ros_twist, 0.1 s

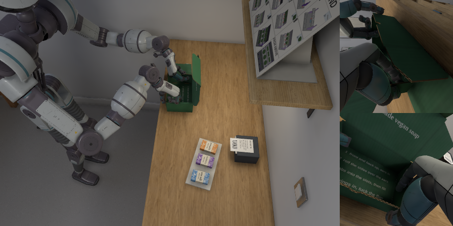R 637 146 921, -3 -4 -100, 99 12 -4, 33, tips 22 21 153, 22 95 155, 8 53 92. L 665 366 906, 75 17 -64, -21 98 1, 0, tips 16 -47 152, 33 -62 153, 5 -65 154. Base. Camera 916 -830 2220, -16 56 -81, 96 28 0

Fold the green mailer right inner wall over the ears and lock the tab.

right_twist: {linear: {x: 0.008, y: 0.001, z: -0.015}, angular: {x: 0.00, y: 0.00, z: 0.00}}
right_gripper: {position: 0.027}
right_thumb: {thumb_x: -0.009, thumb_y: 0.012, thumb_z: 0.000}
right_index: {index_x: 0.000, index_y: 0.000, index_z: 0.000}
right_middle: {middle_x: 0.000, middle_y: 0.000, middle_z: 0.000}
left_twist: {linear: {x: 0.000, y: 0.002, z: 0.035}, angular: {x: 0.00, y: 0.00, z: 0.00}}
left_gripper: {position: 0.000}
left_thumb: {thumb_x: 0.000, thumb_y: 0.000, thumb_z: 0.000}
left_index: {index_x: 0.000, index_y: 0.000, index_z: 0.000}
left_middle: {middle_x: 0.000, middle_y: 0.000, middle_z: 0.000}
cmd_vel: {linear: {x: 0.000, y: 0.000}, angular: {z: 0.00}}
